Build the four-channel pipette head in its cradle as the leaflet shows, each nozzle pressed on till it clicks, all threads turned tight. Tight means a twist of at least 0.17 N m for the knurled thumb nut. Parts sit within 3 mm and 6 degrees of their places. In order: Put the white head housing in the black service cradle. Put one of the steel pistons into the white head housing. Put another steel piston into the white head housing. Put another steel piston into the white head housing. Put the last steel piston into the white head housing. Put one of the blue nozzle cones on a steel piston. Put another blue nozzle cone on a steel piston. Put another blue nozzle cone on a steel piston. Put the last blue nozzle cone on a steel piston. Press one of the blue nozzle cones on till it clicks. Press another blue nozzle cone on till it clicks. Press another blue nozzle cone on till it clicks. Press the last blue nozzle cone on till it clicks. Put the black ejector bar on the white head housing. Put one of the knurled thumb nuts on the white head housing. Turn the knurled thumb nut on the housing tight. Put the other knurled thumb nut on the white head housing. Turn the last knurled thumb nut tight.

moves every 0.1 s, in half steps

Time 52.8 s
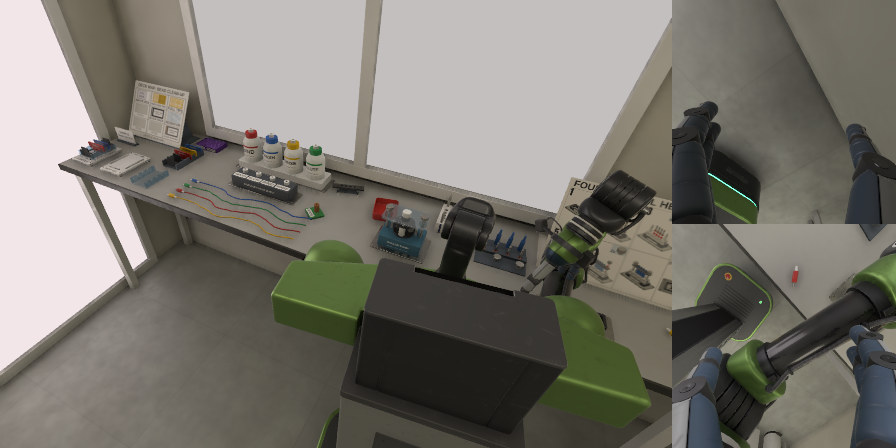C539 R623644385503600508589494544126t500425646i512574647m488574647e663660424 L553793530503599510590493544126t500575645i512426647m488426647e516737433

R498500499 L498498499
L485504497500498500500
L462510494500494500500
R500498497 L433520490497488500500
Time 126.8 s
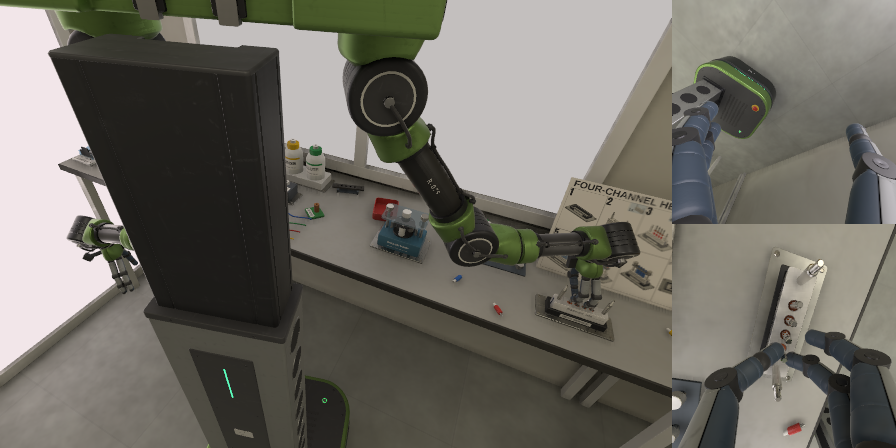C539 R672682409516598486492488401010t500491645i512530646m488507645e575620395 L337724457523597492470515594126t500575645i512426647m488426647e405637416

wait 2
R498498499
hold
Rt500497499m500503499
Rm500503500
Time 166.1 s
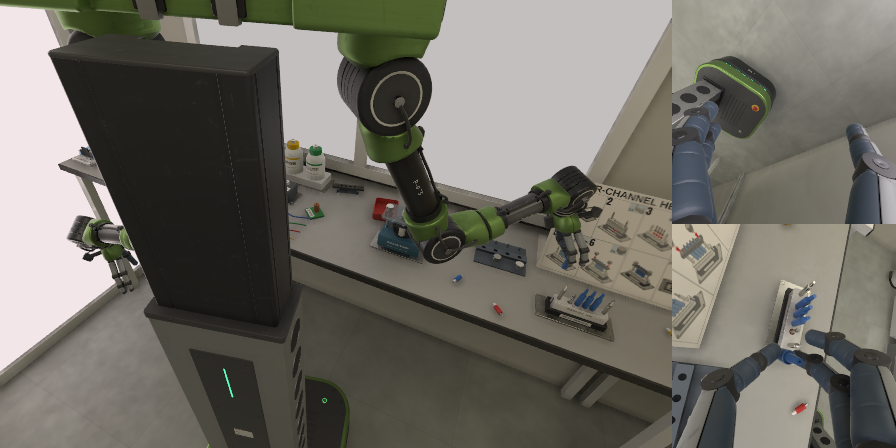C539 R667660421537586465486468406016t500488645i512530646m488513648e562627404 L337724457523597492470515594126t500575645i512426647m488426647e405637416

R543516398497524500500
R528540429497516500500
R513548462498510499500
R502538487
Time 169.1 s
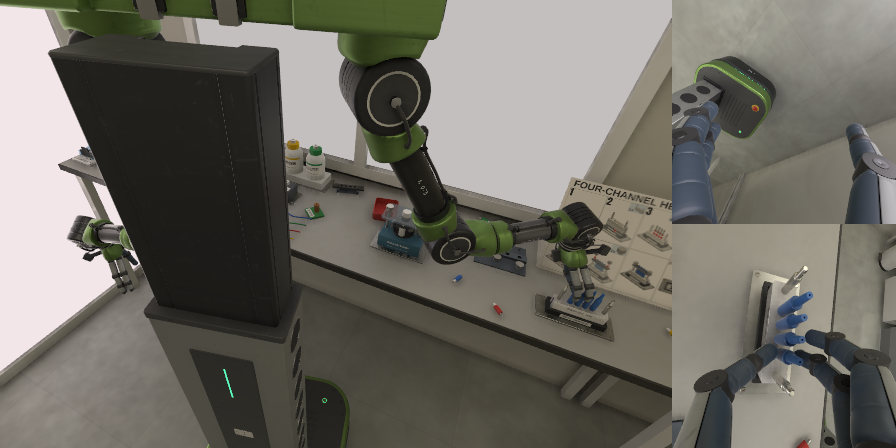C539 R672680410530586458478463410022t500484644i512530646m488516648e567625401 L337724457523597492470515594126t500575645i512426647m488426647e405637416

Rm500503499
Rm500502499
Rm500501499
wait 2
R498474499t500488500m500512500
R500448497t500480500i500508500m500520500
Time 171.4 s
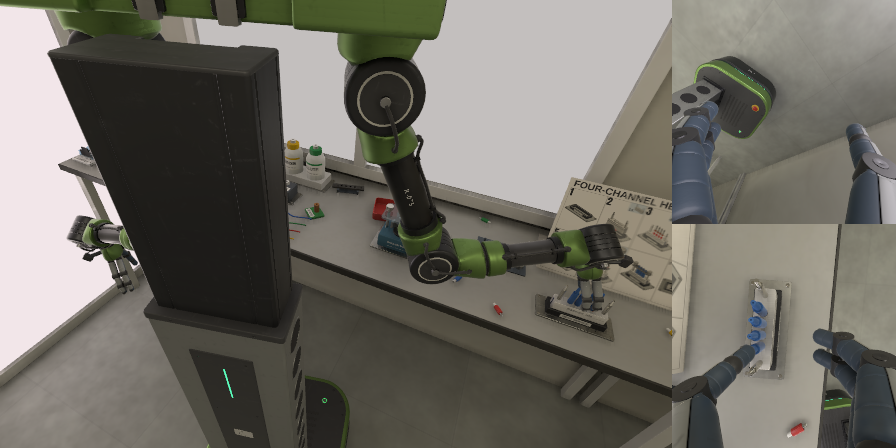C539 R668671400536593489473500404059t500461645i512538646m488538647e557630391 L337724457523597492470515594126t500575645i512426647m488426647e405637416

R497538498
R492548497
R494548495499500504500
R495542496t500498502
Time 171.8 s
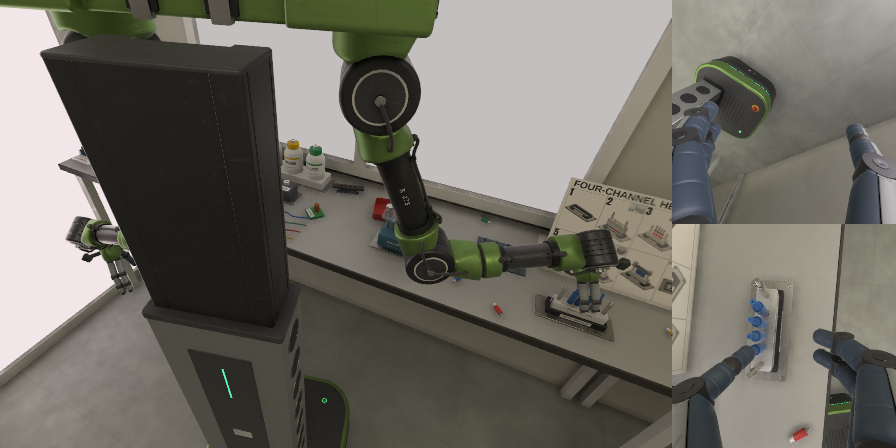C539 R667672400539592492472503404060t500461644i512538646m488538647e556630391 L336724456523597492470515594126t500575645i512426647m488426647e405637416

R498512499
R501484498t500499503
R510474497
R518474493t500500502
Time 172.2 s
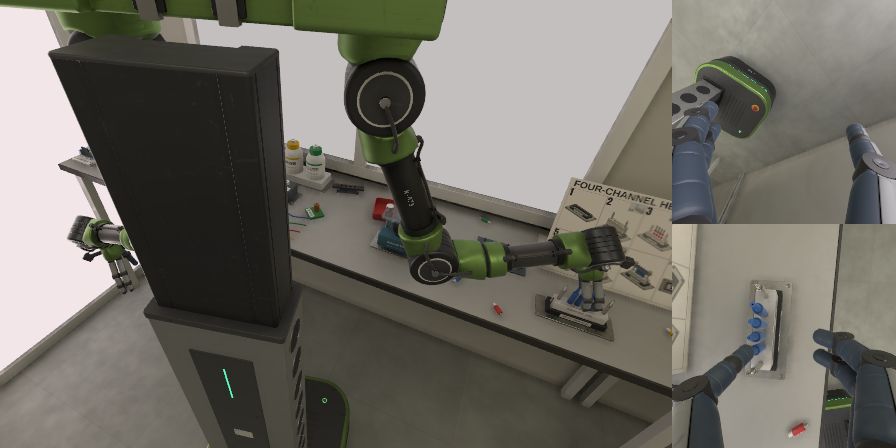C539 R668670400536593491472501404061t500460647i512538646m488538647e557630391 L338724457523597492470515594126t500575645i512426647m488426647e405637416

R522484491t500501500
R518496489t500501499
R512504491
R505512494
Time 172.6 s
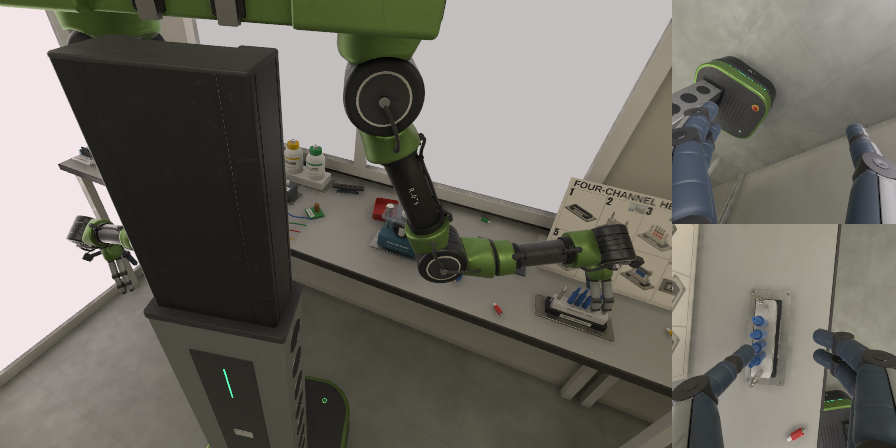C539 R671669398536593490473500404060t500461646i512538646m488538647e561628390 L337724456523597492470515594126t500575645i512426647m488426647e405637416

R500524497
R497534498
R495538496
R491548496
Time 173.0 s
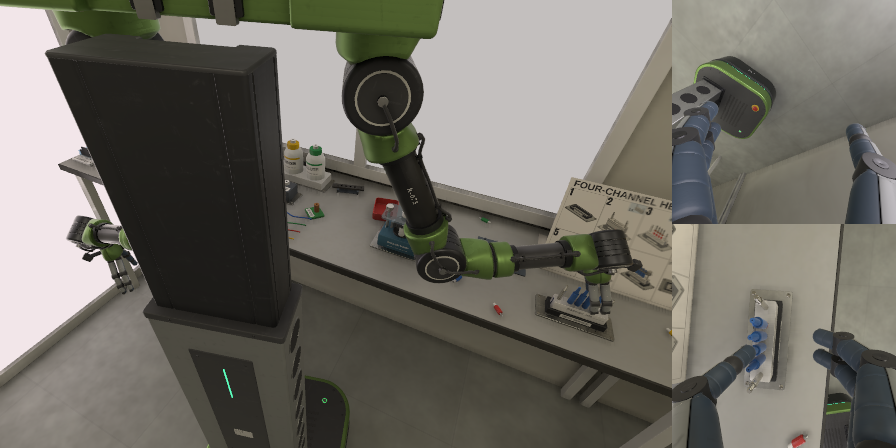C539 R672671398538592491473502404059t500462645i512538646m488538647e561628390 L337724456523597492470515594126t500575645i512426647m488426647e405637416

R492548497
R495542496
R498512499
R500484500
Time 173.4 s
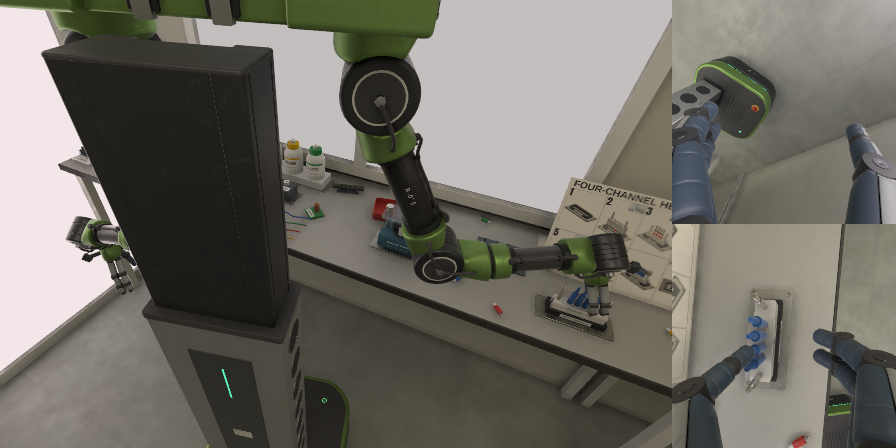C539 R671671398538592492472503404060t500460645i512538646m488538647e560628390 L337724456523597492470515594126t500575645i512426647m488426647e405637416

R510476497t500500502
R518474493
R520482490
R517494487t500501499
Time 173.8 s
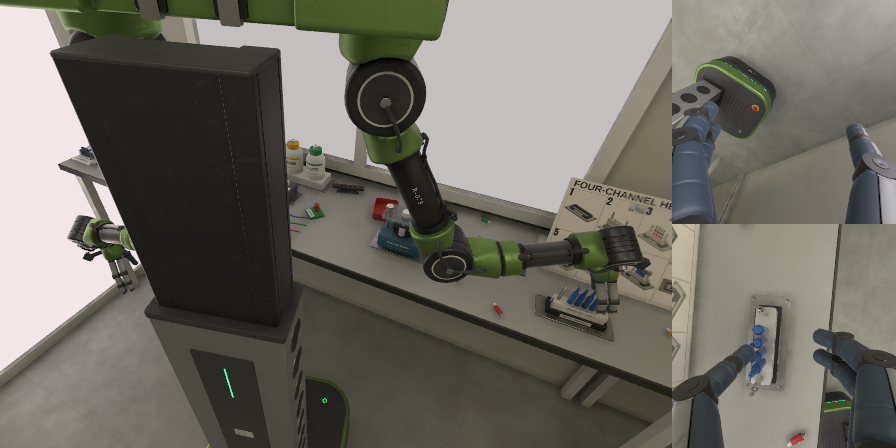C539 R674668397536593490473500404060t500460646i512538646m488538647e563627390 L337723457523597492470515594126t500575645i512426647m488426647e405637416

R512504491
R506512495
R501524498
R497534498
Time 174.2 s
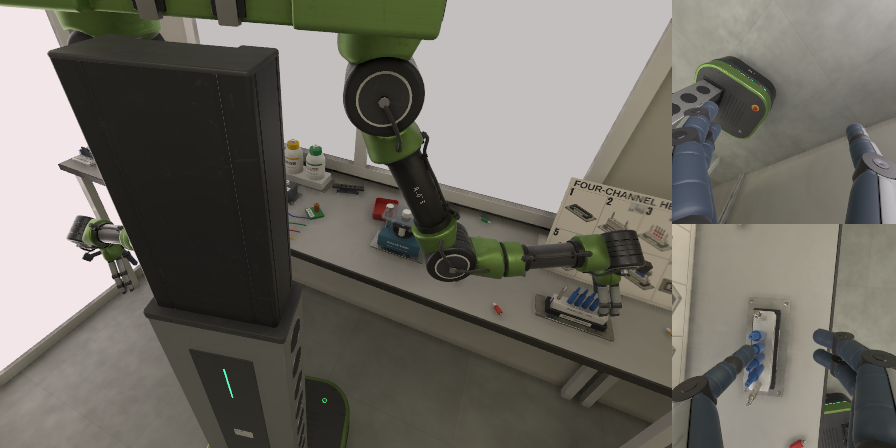C539 R676671396536593490473500404059t500461645i512538646m488538647e565626389 L337724457523597492470515594126t500575645i512426647m488426647e405637416

R495540496
R491546496t500499501
R492548497
R495540496t500499502
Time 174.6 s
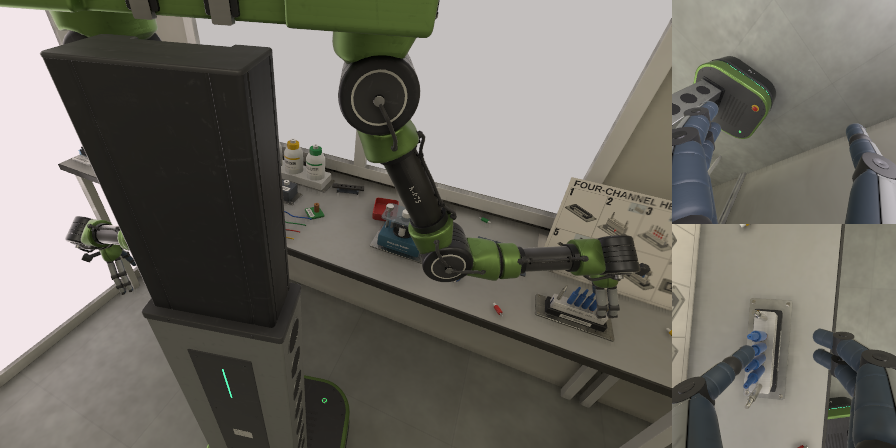C539 R675672396539592492473503404060t500461644i512538646m488538647e564626389 L336724456523597492470515594126t500575645i512426647m488426647e405637416

R498512499
R501484498
R510476497t500500502
R516474495
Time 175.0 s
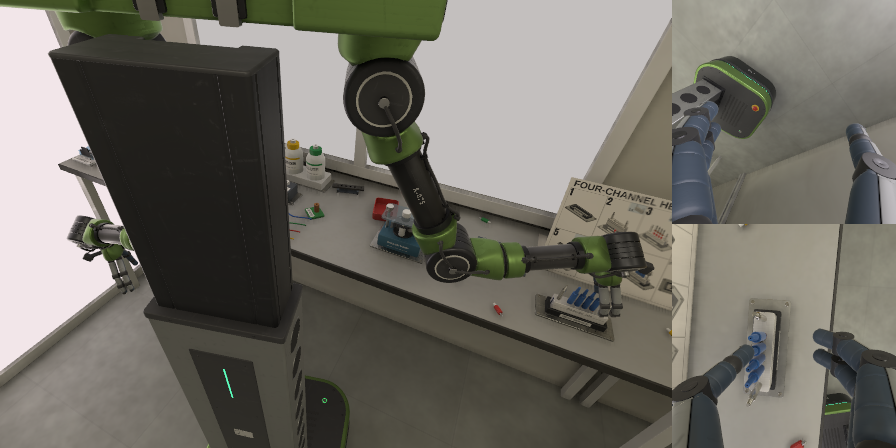C539 R677670396536593491472501404061t500460646i512538646m488538647e565626389 L338723457523597492470515594126t500575645i512426647m488426647e405637416

R520484490t500501500
R516494489t500501499
R510506490
R506512495
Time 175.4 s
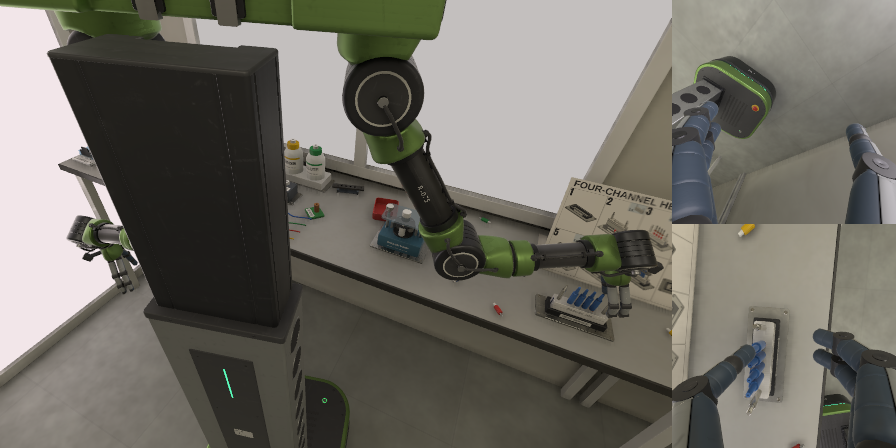C539 R679669394535593490473500404059t500461646i512538646m488538647e569624389 L337724456523597492470515594126t500575645i512426647m488426647e405637416

R500524497
R498532499
R494542498
R492550497
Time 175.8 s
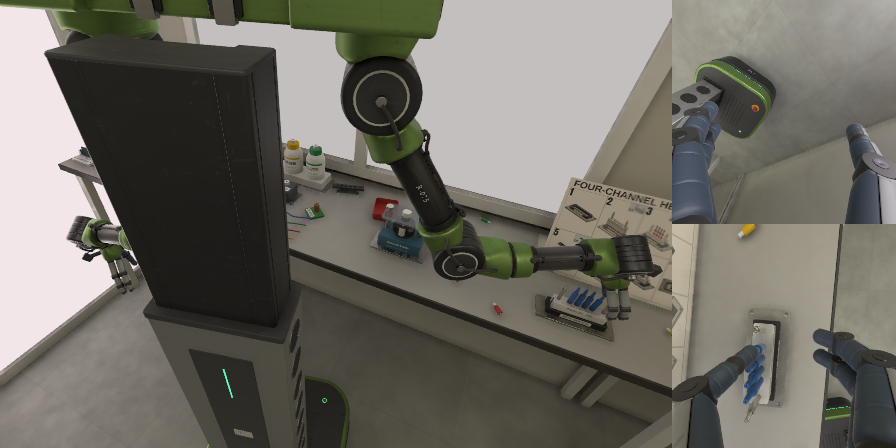C539 R680671394537592491473502404056t500465644i512538646m488538647e569624388 L337724456523597492470515594126t500575645i512426647m488426647e405637416

R491552498t500495501
R496542499t500495502
R498512499
R500482500
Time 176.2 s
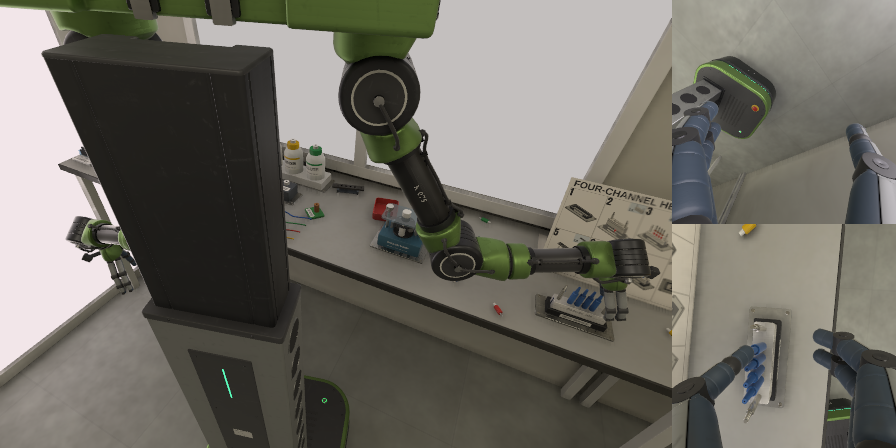C539 R679671394538592492473503404061t500460645i512538646m488538647e568624388 L337724456523597492470515594126t500575645i512426647m488426647e405637416

R500466500t500499502
R502458501
R498464499t500501500
hold
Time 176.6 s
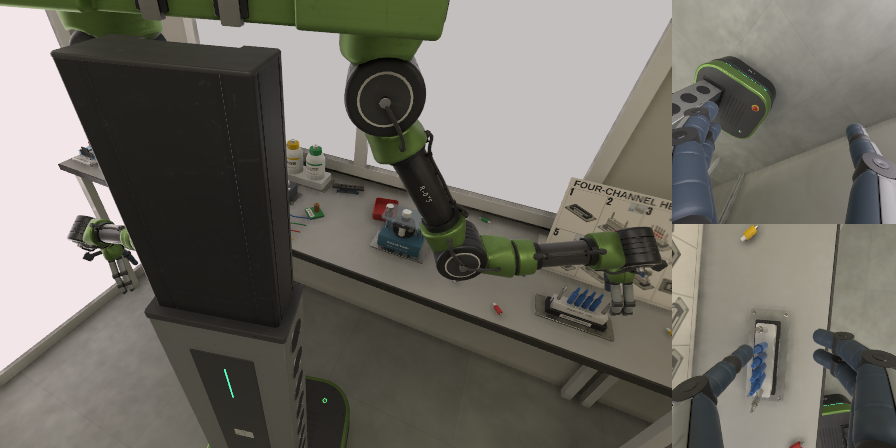C539 R680666394536593490473500404061t500459646i512538646m488538647e569624388 L338723457523597492470515594126t500575645i512426647m488426647e405637416

Rt500502499
hold
hold
hold
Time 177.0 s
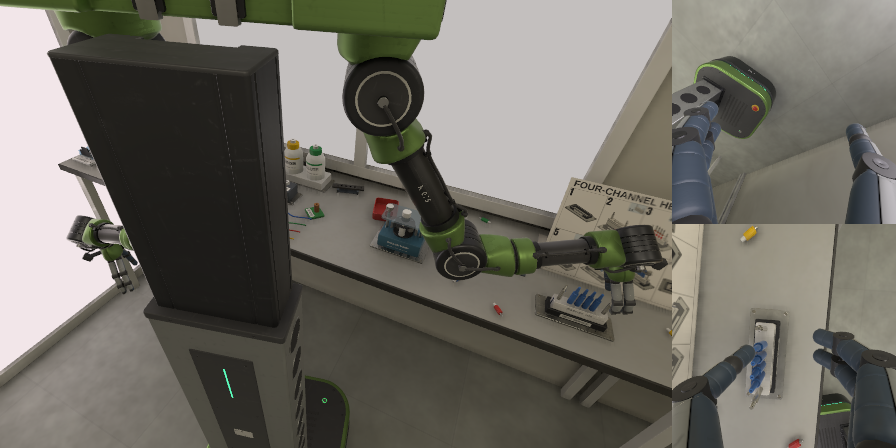C539 R680665394536593490473500404059t500461645i512538646m488538647e569623389 L337724457523597492470515594126t500575645i512426647m488426647e405637416

B501506500
B504516500
B507528500
B510538500
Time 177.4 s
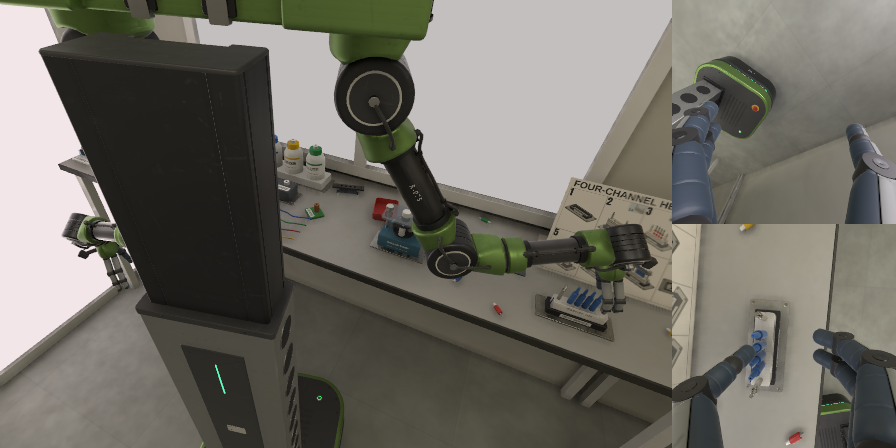C539 R673666397535593490473500404059t500461645i512538646m488538647e564624391 L331723459522597492470515594126t500575645i512426647m488426647e399637418

B512548500
B513556500
B514562500
B516565500
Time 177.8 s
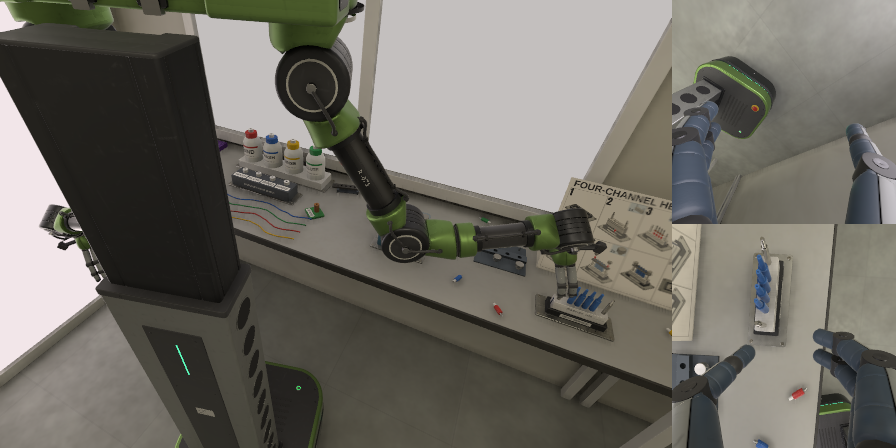C539 R650665408536593490473500404059t500461645i512538646m488538647e543624400 L308724470523597492470515594126t500575645i512426647m488426647e378637428

B517566499
B516566499
B515563500
B514558500
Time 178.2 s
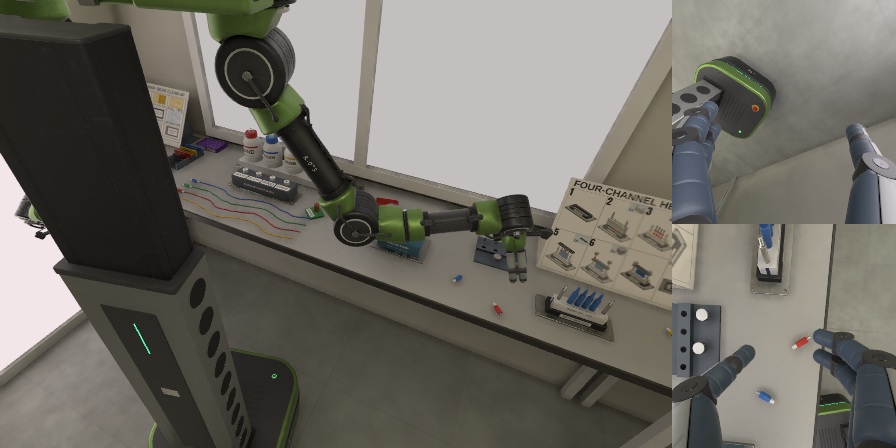C539 R624665419536593490473500404059t500461645i512538646m488538647e517623412 L282724482523597492470515594126t500575645i512426647m488426647e353637439

B512551500
B510543500
R505504496500500500500 B508533500
B506522500
